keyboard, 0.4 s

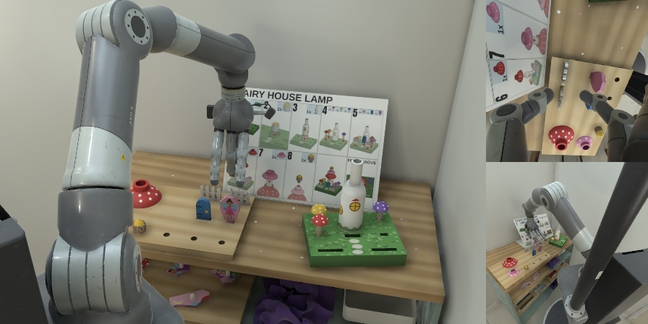R -26 684 1175, 0 100 -7, -11 -7 -99, 44, tips 0 -35 176, 30 125 156, 0 32 178, -30 124 157. Camera 828, 0 50 86, 100 0 0

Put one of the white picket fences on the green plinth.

> a54 f38 w15 e6
